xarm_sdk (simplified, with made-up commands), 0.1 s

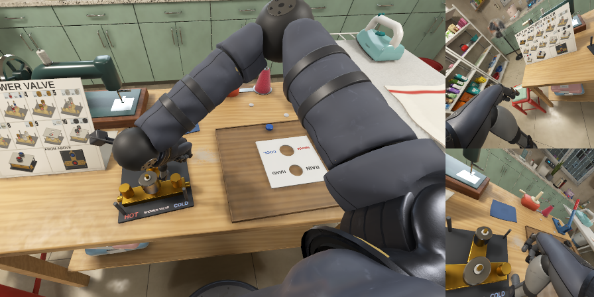R 469 -84 135, 3 3 -100, 69 -72 0, 32, tips 16 14 110, 15 79 110, 6 44 75, -10 40 66, -22 40 60. L 291 466 314, 0 0 -100, -98 -18 0, 96, tips 15 12 123, 21 -106 124, 4 -106 125, -13 -107 122, -28 -104 102. Base. Head -30 50. Camera 117 -39 595, 56 -32 -77, -50 -87 0
right.set_servo_cartesian([469.0, -83.7, 135.2, -180.0, -2.3, 43.9])
right.set_gripper_position(286)
right.move_thumb(15.8, 14.0, 110.0)
right.move_index(15.5, 78.8, 110.4)
right.move_middle(5.7, 43.7, 74.8)
right.move_ring(-9.9, 40.4, 66.1)
right.move_little(-21.5, 39.5, 59.5)
left.set_servo_cartesian([291.4, 465.8, 313.6, 179.8, 0.0, -79.4])
left.set_gripper_position(850)
left.move_thumb(15.1, 12.1, 123.1)
left.move_index(21.1, -105.7, 124.2)
left.move_middle(4.0, -106.2, 125.3)
left.move_ring(-12.5, -106.9, 121.6)
left.move_little(-28.1, -104.4, 102.2)
base.move(0.0, 0.0, 0.0)
head.move(-30.1, 50.1)

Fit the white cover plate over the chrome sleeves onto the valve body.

right.set_servo_cartesian([467.8, -85.9, 134.1, -180.3, -3.4, 52.9])
right.set_gripper_position(272)
right.move_thumb(15.8, 14.9, 109.0)
right.move_index(15.4, 79.8, 111.4)
right.move_middle(6.5, 43.7, 75.4)
right.move_ring(-9.9, 40.5, 66.0)
right.move_little(-21.3, 39.6, 59.6)
left.set_servo_cartesian([291.2, 465.8, 313.7, 179.8, 0.0, -79.4])
left.move_thumb(15.0, 12.0, 123.1)
